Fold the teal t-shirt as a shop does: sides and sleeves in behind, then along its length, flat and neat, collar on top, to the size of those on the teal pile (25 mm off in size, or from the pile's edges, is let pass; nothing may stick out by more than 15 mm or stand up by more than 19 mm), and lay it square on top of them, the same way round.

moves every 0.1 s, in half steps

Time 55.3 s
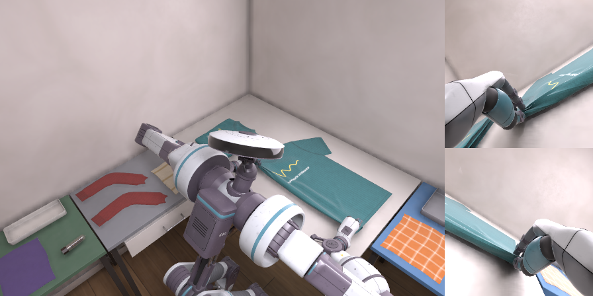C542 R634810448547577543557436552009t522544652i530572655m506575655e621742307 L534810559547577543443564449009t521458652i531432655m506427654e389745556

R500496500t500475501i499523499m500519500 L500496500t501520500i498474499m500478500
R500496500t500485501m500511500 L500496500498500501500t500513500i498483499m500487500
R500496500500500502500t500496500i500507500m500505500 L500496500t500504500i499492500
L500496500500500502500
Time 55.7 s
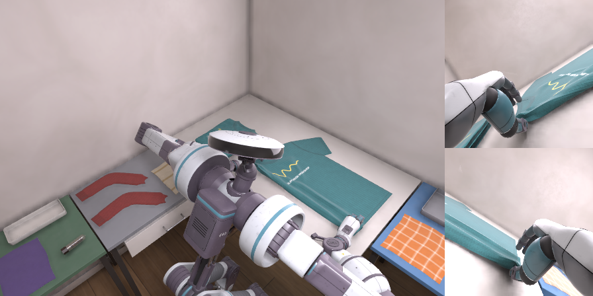C542 R634809448546578542558438552045t522525653i530591654m506590655e621741307 L534810559547578541442562448046t522476653i530410654m506409654e389744556

R500498500498500501500 L500498502500500502500
R500498500 L500498502t500499500
hold
hold
hold
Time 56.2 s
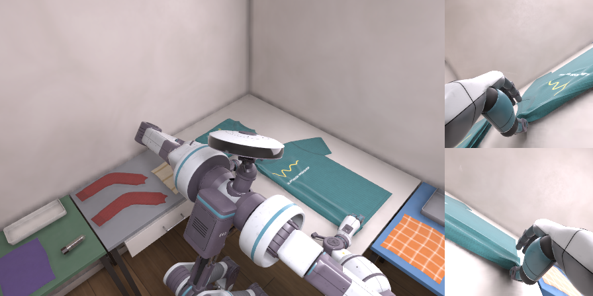C542 R634808448546579541558438553045t521525653i530591654m506591655e622741307 L533809559546579541442562447045t522475653i530409655m506409654e389743556

R500496500 L502494500
R500480500502500500500e493492494 L502480500e496494493
R501462502e486484488 L502462500e489486487
R502448500500500498500e483476487 L500448500500500498500e486478482
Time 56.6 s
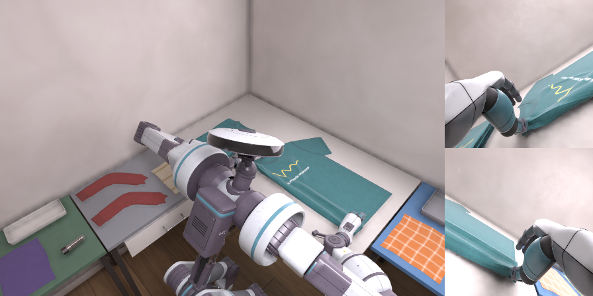C542 R634803448546578542558438553045t521525653i530591654m506591655e620739306 L534804560546578541442562448045t522475653i530409655m506409654e388741555

R500446500e484472488 L500446498e486478482
R500452500e486472490 L502452500e486484480
R500460500e486476490 L502460500e485490478
R502464500e484480490 L500464500e484496473
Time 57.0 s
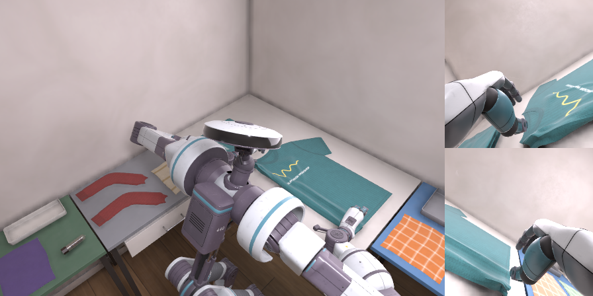C542 R634793448546578542558438553045t521525653i530591654m506591655e617733304 L534793560547578542442562448045t522475653i530409655m506409654e385737551

R500466500e480484489 L499466498e482506465
R499470498e474492487 L499472498e476526447
R497484497500500502500e468506486 L499484498500500502500e473556427
R497502497e474518489 L497500497e478564433
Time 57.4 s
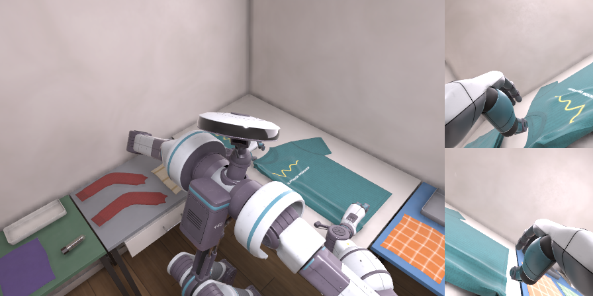C542 R634788448546579541558438553045t521525653i530591654m506591655e612731301 L534789559546579541442562447045t522475653i530409655m506409654e380743540

Le489538462
L500502502
hold
hold
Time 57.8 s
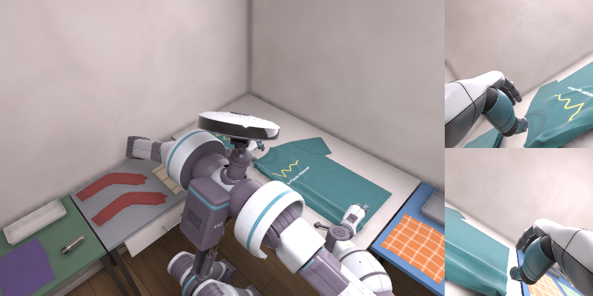C542 R634789448546579541558438553045t521525653i530591654m506591655e610733300 L533790560546579541441562447045t522475653i530409655m506409654e379747536

R503498505500502500500 L505496503498500501500
R508498508498502501500 L511496507
R517498515497500503500 L517498515497502503500
R522498520497500505500 L522498520495502505500
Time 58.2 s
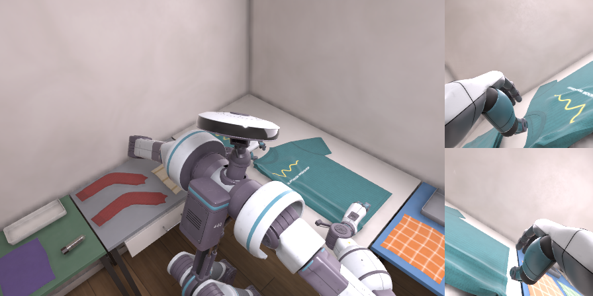C542 R636788450545580540560440553045t521525653i530591654m506591655e610735301 L536789562544580540440560447045t522475653i530409655m506409654e381748537

R527498525495500505500 L529496524495500505500
R532498529494500507500 L532498529494500507500
R539496534492500508500 L537498534492500508500
R544496540491500510500 L542496537491500510500
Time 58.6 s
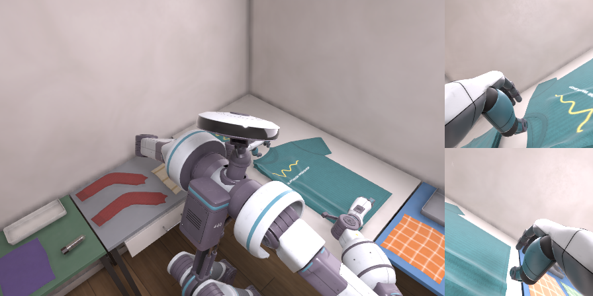C542 R643788456540585535563447556045t521525653i530591654m506591655e613740306 L543789568540585535437553444045t522475653i530409655m506409654e388750543

R543498542491500510500 L544496538491500510500e553512536
R544498540491500510500 L546496538489500510500e553510536
R542496539491500512500 L544496538489500510500
R544494538491500512500 L544496538489500512500
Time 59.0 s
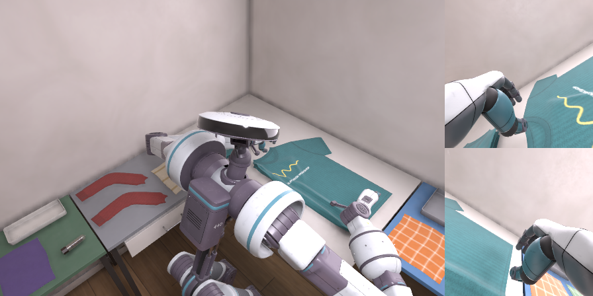C542 R652788464533590529567456559045t521525653i530591654m506591655e617746315 L552789575533590529433544440045t522475653i530409655m506409654e399754549

R544500538489500512500e529512548 L542500537489500512500
R544502540489500512500 L544500538489500512500
R544504540488500514500 L544504538486500513500
R542508539488500514500 L544506538486500513500
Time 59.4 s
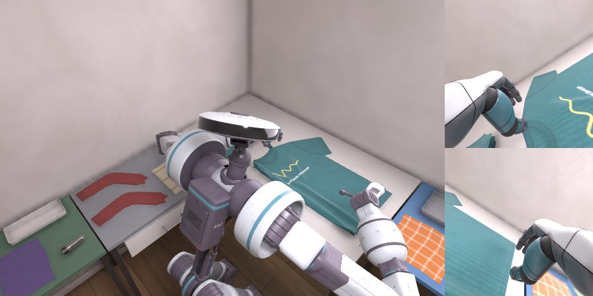C542 R661790472524595521571468563045t521525653i530591654m506591655e623749326 L561790583524595521430532436045t522475653i530409655m506409654e412757555

R544510538486500513500 L544510538486500513500
R542512537486500515500 L543514535486500515500e567506523
R542514539488500516500 L543514535488500514500e567504523
R540516537488500514500 L543514535488500514500
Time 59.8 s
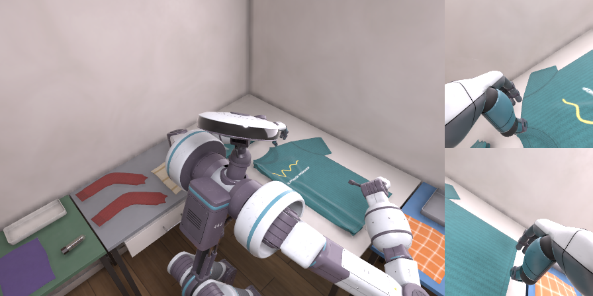C542 R669793479513598512574482565045t521525653i530591654m506591655e628752340 L570794590513598512427518434045t522475653i530409655m506409654e427759560

R538520536489500512500 L541520533489502512500
R540518537491500510500e517504558 L541516535489500510500
R540524539491500510500 L541524535491500510500
R542528537491500510500 L544528538491500510500
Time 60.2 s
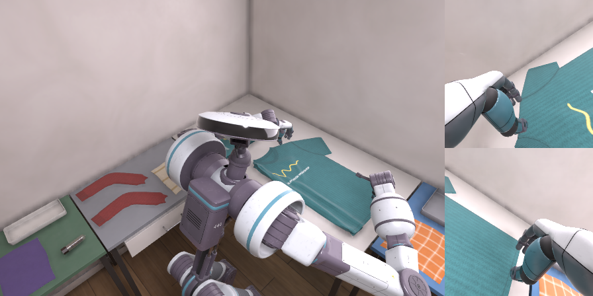C542 R677798487505600504575494566045t521525653i530591654m506591655e632754353 L578798597505600504425506434045t522475653i530409655m506409654e441761562

R538536536492500508500 L541536533491500510500
R535538531492500506500 L536538530494500507500
R522538520 L522538518497500503500
R508536508 L510538509
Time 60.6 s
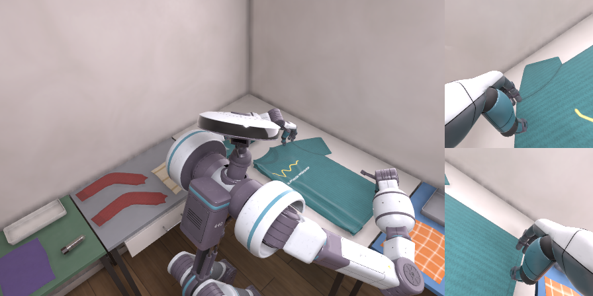C542 R683806492500600500575500566045t521525653i530591654m506591655e633757364 L585807602500600499425499434045t522475653i530409655m506409654e452763562

R501534502 L501536502
R500532500500500500500 L500532500
R500528500 L500526500
R502520500 L500522500
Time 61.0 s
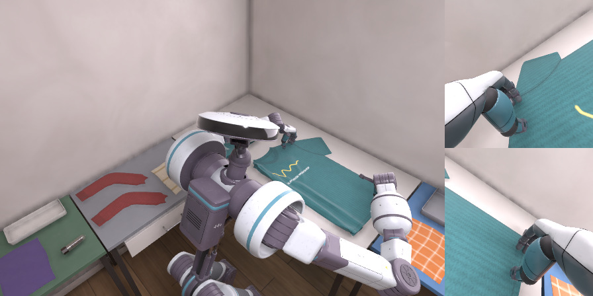C542 R683812492500600500575501566045t521525653i530591654m506591655e632759365 L585813602500600500425500434045t522475653i530409655m506409654e453766560

R502510500
L500504500
hold
hold
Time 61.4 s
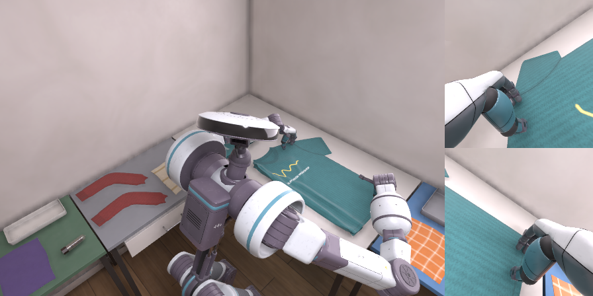C542 R683813492500600500575500566045t521525653i530591654m506591655e631760365 L585814602500600500425500433045t522475653i530409655m506409654e453766560

R500508500 L500506500
R500514500 L500512500
hold
hold
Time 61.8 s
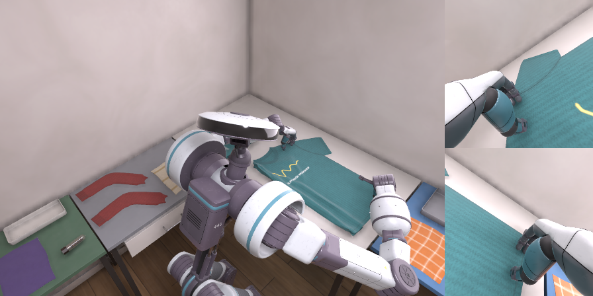C542 R683814492500600500575500566045t521525653i530591654m506591655e631761365 L585816602500600500425500433045t522475653i530409655m506409654e453767560

L500502500
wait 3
R500508500 L502506500
R500510500 L502510500
L500512500
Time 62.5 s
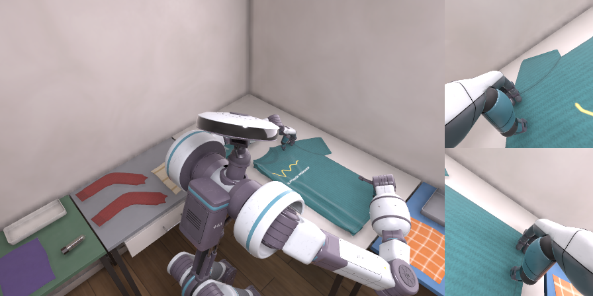C542 R683814492500600500575500566045t521525653i530591654m506591655e631761365 L585816602500600500425500433045t521475653i530409655m506409654e453767560

R500510500
hold
Lt499501501i500501500m500501500
Rt500503500i500499500m500498499 L500510500t500499500i500502500m500502500
R497510497t500506500i500496500m500495500 L499510498t500496500i500505500m500505500
R493510494e500496490 L495510495t500495500i500505500
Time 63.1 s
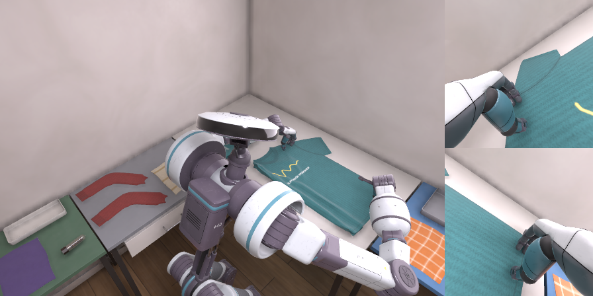C542 R683815492500600500575500566040t521528653i530589654m506588654e631761365 L584816602500600500425500433041t521473653i530412655m506412654e453767560

R493510494i500496500m500496500 L493510494i500505500m500505500
R495510495t500504500i500496500m500495500 L493510494t500496500i500505500m500505500
R493510494t500503500i500496500m500495500 L493510494t500497500i500505500m500505500
R493510494t500503500i500496500m500495500 L493510494t500497500i500506500m500505500
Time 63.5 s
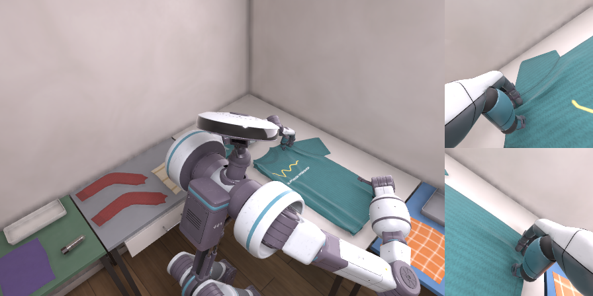C542 R681814491500600500575500566029t521534653i530585654m506582654e631760363 L583816601501600500425500433028t521466653i530417655m506418654e451767559

R493510494t500503500i500495500m500495500 L493510494t500497500i500506500m500505500
R495510495t500502500m500495500 L495510497i500506500m500505500
R495510497t500502500i500495500m500495500 L497510497t500498501i500506500m500505500
R497510497t500502501i500495500m500495500 L497510497t500498501i500506500m500505500e495496503
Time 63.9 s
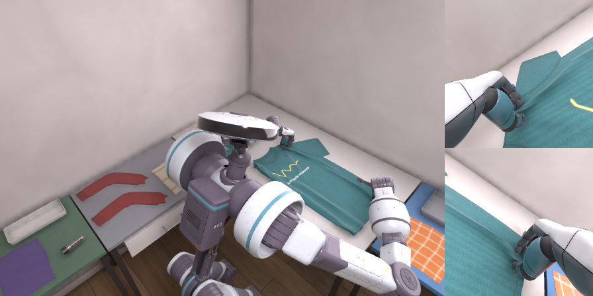C542 R680814490500600500575499566020t521538653i530580655m506576654e631760362 L582816600501600500425501433018t521462653i530424655m506424654e450767559

Ri500495500m500495500 Lt501497501i500507500m500505500
Rt500503500i500495500m500495500 Lt501496500i500507499m500505500
R500510500t500504500i500495500m500495500 Lt501495500i500507499m500505500
Rt500504500i500495500m500495500 L500510502t500495500i500506500m500505500
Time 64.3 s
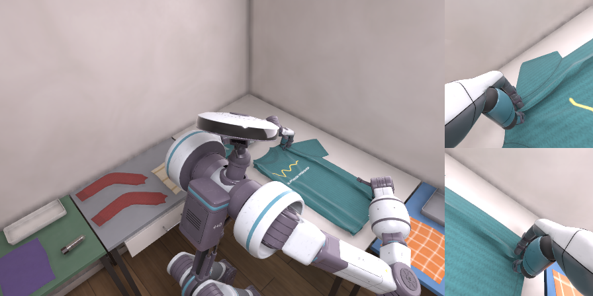C542 R680814490500600500575500566011t521541653i530575655m506571655e631760361 L582816599500600500425500434007t521458653i530432655m506431655e449766560

Rt500504500i500494500m500495500 Lt500495500i500505500m500505500
Rt500505500i500494500m500494500 Lt500494500i500506500m500505500
Rt500505500i500494500m500494500 Lt500498500i500506499m500506500
Rt500506500i500493500m500494500 Lt500496499i500505499m500503499
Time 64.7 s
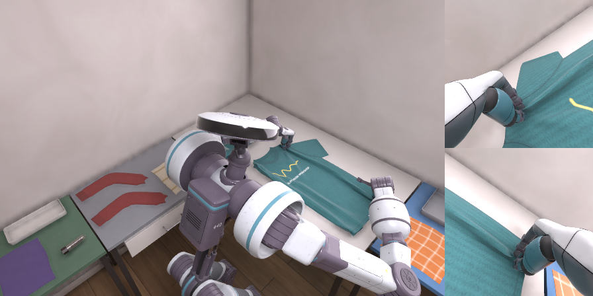C542 R680814490500600500575500566001t522544654i530568655m506564655e631760361 L582815600500600500425500434002t521457654i530435656m506435656e449766560

Rt500507499i500493499 Lt501491498i500506498
Rt500506499i500493498 Lt501487497i500508497m500503498
Rt500507498m500497498 Lt501486496i499509497m500504498
Rt500511497i500493498m500496498 Li499509497
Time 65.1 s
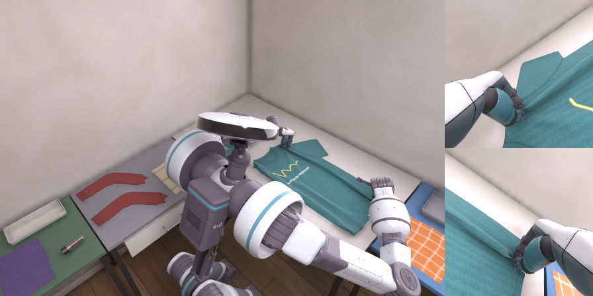C542 R680814490500600500575500566000t522545654i530565655m506562655e631760362 L582816599500600500425500434001t521456654i530435656m505435655e449766560

Rt501512496i500492497
Rm500496498
hold
Rm501496498
hold
Rt500512497
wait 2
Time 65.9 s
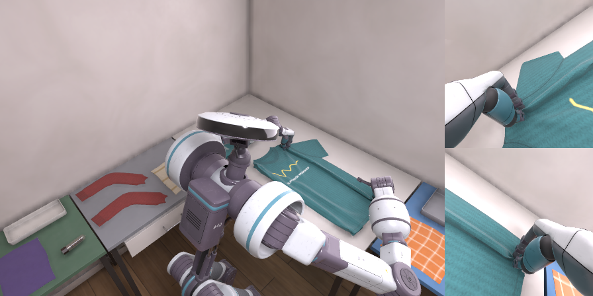C542 R680814490500600500575500566000t522546654i531564655m506562655e631760362 L582816600500600500425500434001t521457654i530436655m505435655e449766560

hold
R500508500t501514496i499491497m500495498 L500508502t501484495i499510496m501505498
R500506502t502522492i498486494m500493496 Lt502476492i499515494m501507497
Rt502529489i498482492m501490495 Lt503469489i499519492m501510496
R502506500t503529488i499482492 L500506500t504468488m501510495
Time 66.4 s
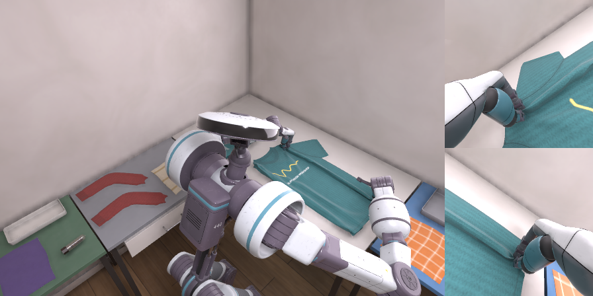C542 R680814490500600500575500566000t521547654i529564655m506561655e631760362 L582815600500600500425500433000t521457654i530438655m506436655e449766560

R500502498 L498504500i499518492
R499498498i499482492 L497498497
R495490495t502528489 L493490496i500519492
R492480492 L489480493
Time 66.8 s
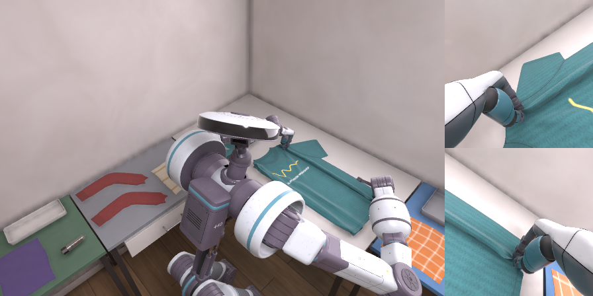C542 R680813489500600500575500566000t522548654i530564655m506561655e631760361 L581814599500600500425500433000t520457654i528438655m506437655e448766560

R488472489 L486472490
R486468488 L484470488
R486466488 L484468488
R487466486 L486466488
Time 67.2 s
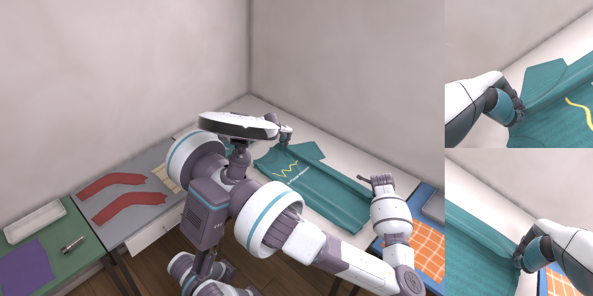C542 R677806487500600500575500566000t522548654i530564655m506561655e631757358 L578807597500600500425500433000t521457654i530438655m506437655e445764561

R487466486 L486466488
R487468486 L486468488
R488472489e505482487 L488472489
R490476491 L490476491
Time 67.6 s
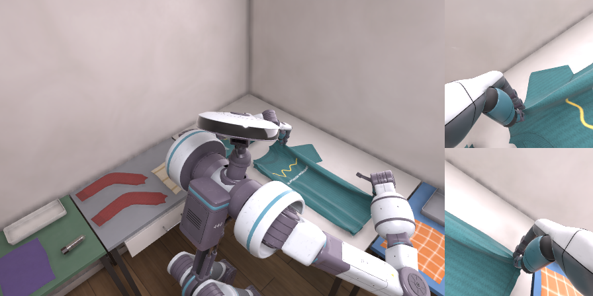C542 R674800484500600500575500566000t522548654i530564655m506561655e632754354 L576801595501600500425500433000t521457654i530438655m506437655e442761562

R495482495 L493482494
R495492497 L495490497
R499496498
hold
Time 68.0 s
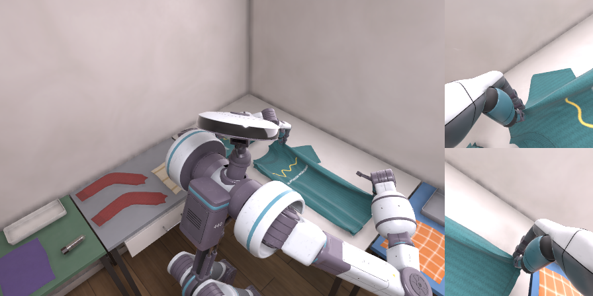C542 R673797483500600500575500566000t522548654i530564655m506561655e633753353 L575798594500600500425500433000t521457654i530438655m506437655e441760562

hold
hold
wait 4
R497498497 L497496497
R495494497 L495492495500500502500
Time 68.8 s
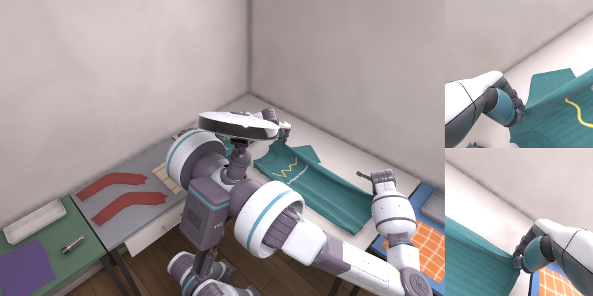C542 R673797483500600500575500566000t522548654i530564655m506561655e633753353 L574798593500600500425500433000t521457654i530438655m506437655e441760562

R493488494500500502500 L491488494
R490486491 L490486491498500501500
R488480489497500503500 L486482488497500503500
R485478486495500503500 L484476488497500503500
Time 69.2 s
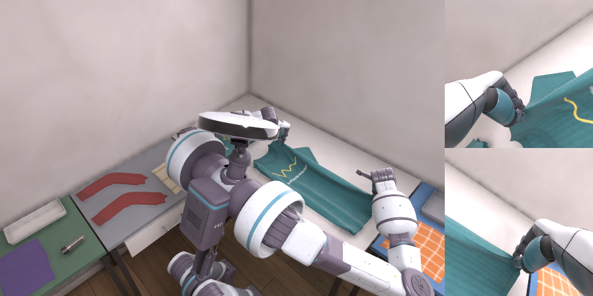C542 R671793481498600498575502566000t522548654i530564655m506561655e633751352 L572794591498600499425498433000t521457654i530438655m506437655e440759563

R483472484495500503500 L483472485497500505500
R480470481497500505500 L480470483495500505500
R480466481497500505500 L480468481495500505500e491478512
R480468481494500507500 L480466481495500505500
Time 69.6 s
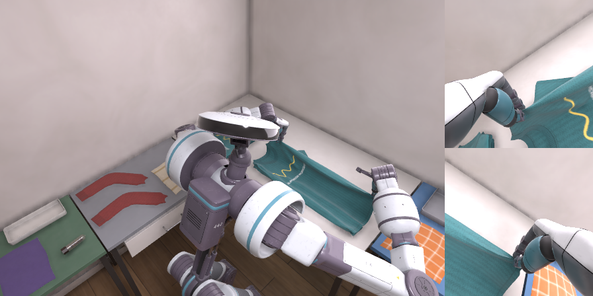C542 R666787477495600496575506566000t522548654i530564655m506561655e634748349 L568788587495600496426494434000t521457654i530438655m506437655e438755565

R480468483494500507500 L480468483494500507500
R480468483494500507500 L480468483494500507500
R480470481495500505500 L478470482494500507500
R480468481494500507500e508478494 L478468480494500507500
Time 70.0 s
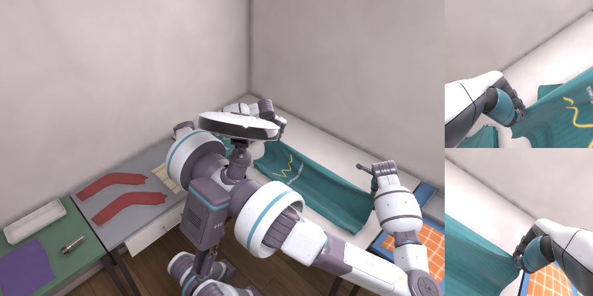C542 R662780473492599492574511566000t522548654i530564655m506561655e635745348 L563781583491599492426488434000t521457654i530438655m506437655e437752566

R480468481494500507500 L480468481494500507500
R480468483494500507500 L480468483494500507500
R480470483494500507500 L480470483494500507500
R480468481492500506500 L480468483494500507500
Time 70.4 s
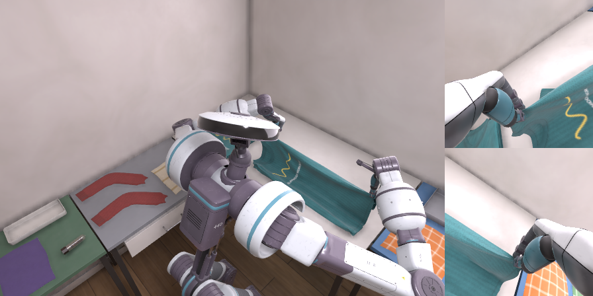C542 R657774469487599489574517566000t522548654i530564655m506561655e636742346 L559775579487598488427483434000t521457654i530438655m506437655e436749568

R480470481492500506500 L480470481494500507500
R480470483494500507500 L480470481492500506500
R480470483494500509500 L480470483492500508500
R480468481492500508500 L480470483494500509500
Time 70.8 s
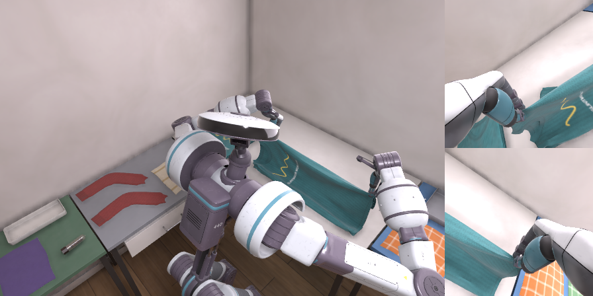C542 R653767465482597484573524565000t522548654i530564655m506561655e637739346 L554768575482597484428476435000t521457654i530438655m506437655e436746569

R482470481492500508500 L480470483494500507500
R482472483494500507500 L480470483492500506500
R481474485494500507500 L482472483492500508500
R483476485494500507500 L485476486494500507500
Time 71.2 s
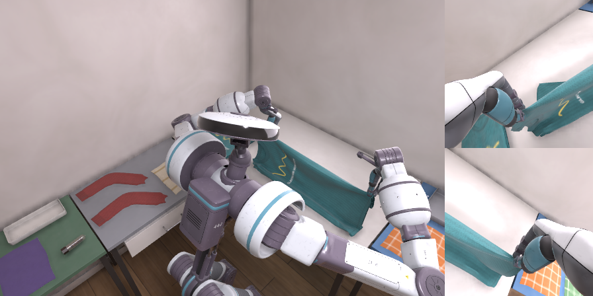C542 R648761461478596480571530564000t522548654i530564655m506561655e638736346 L550762571478595480429470436000t521457654i530438655m506437655e436744570

R488480489494500507500 L488482489497500505500
R490484489495500505500 L488486491497502505500
R491488494 L492488492497502505500
R495492495498500501500 L495490495497500503500
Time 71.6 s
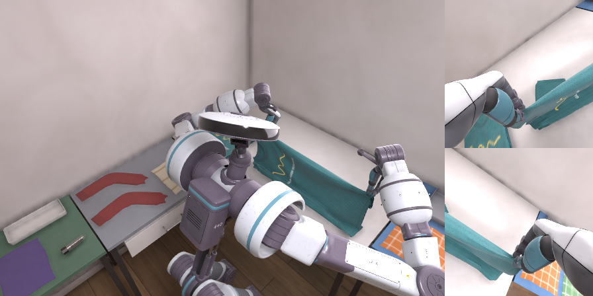C542 R646758459475594478570533563000t522548654i530564655m506561655e638735346 L548759569475594478430466438000t521457654i530438655m506437655e436742571

R499496498498500501500
L498498500
hold
hold
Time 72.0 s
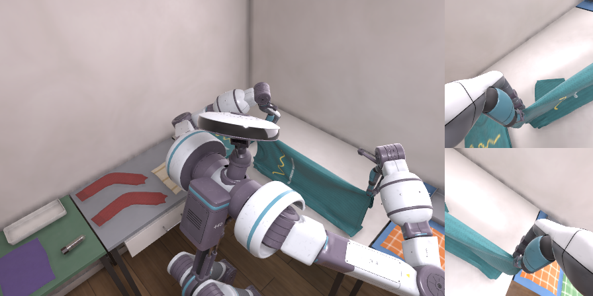C542 R646758459475594477570534562000t522548654i530564655m506561655e638735347 L547759569475594477430466437000t521457654i530438655m506437655e437742571

hold
hold
hold
hold
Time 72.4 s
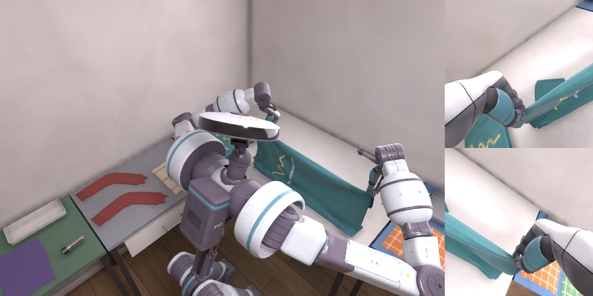C542 R646758459475594477570534562000t522548654i530564655m506561655e638735347 L547759569475594477430466437000t521457654i530438655m506437655e437742571

hold
hold
hold
hold
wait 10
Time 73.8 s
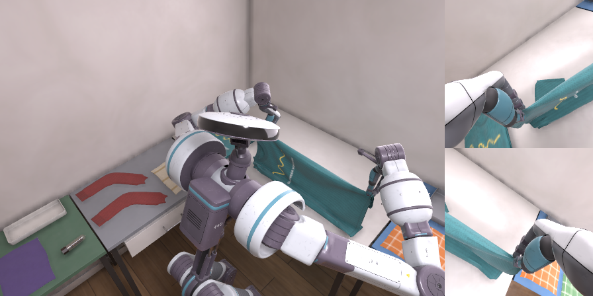C542 R646758459475594477570534562000t522548654i530564655m506561655e638735347 L547759569475594477430466437000t521457654i530438655m506437655e437742571

R502502500500500502500 L501502502
R503504503 L503506503498500501500
R505508505497500503500 L507510506497500503500
R507512506495500503500 L509512506497500503500
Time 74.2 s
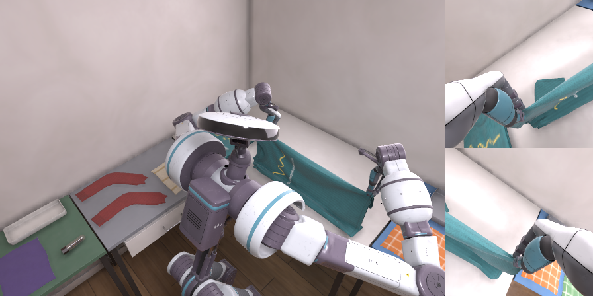C542 R647759460473593476570536562000t522548654i530564655m506561655e639735348 L548760570473593476430464438000t521457654i530438655m506437655e438742571

R510514509495500503500 L510514509495500505500e509494504
R512516511497500505500 L512516511495500505500e511484507
R515516514494500507500 L515514516495500505500e512480509
R518518517494500507500 L518516517494500507500e521490507
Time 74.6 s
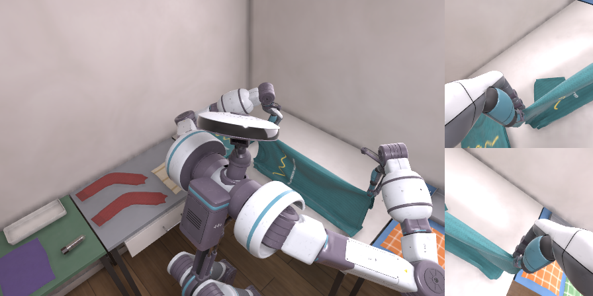C542 R649762462469591472568541561000t522548654i530564655m506561655e639737352 L551763572469591472432459440000t521457654i530438655m506437655e440740572

R522516520494500507500 L522516520494500507500
R524514520495500505500 L524514520494500507500
R522514520495500505500 L522516520495500505500
R520516519495500505500 L520516519495500505500e523490506
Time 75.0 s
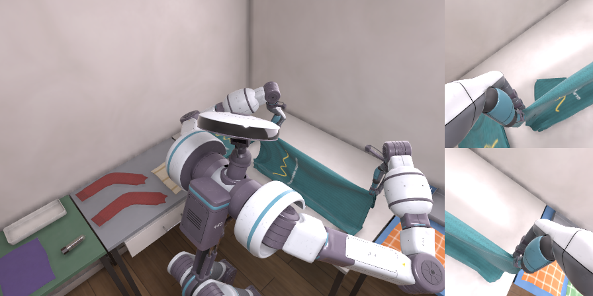C542 R654765466465588469566547559000t522548654i530564655m506561655e640738359 L555767576465588468434453442000t521457654i530438655m506437655e447741573

R518518517495500505500 L518518517497500505500e518478511
R517520515495500505500 L517518516497500505500e518484509
R517524513495500505500 L515524514497500505500e520500501
R517524515495500503500 L515524514495500503500
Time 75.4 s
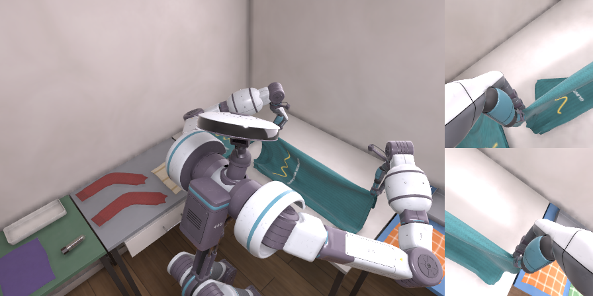C542 R657770469461585466564552557000t522548653i530564655m506561655e641740364 L559771579461585465436448443000t521457654i530438655m506437655e452738574

R515526514495500503500 L515526514497500503500
R514530512495500503500 L514528512497500503500
R514528512497500503500 L516526512497500503500
R513526514497500503500 L513526514497500503500
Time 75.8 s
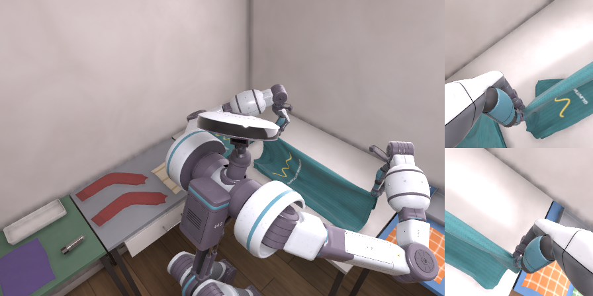C542 R660776472459583463562555555000t522548653i530564655m506561655e641742369 L562777582459583463438445445000t521457654i530438655m506437655e456740574

R514528512497500503500 L514528512497500505500
R516526512497500503500 L514528512497500505500
R514528512497500503500 L515528514497500503500
R513526514497500503500 L515526514497500503500
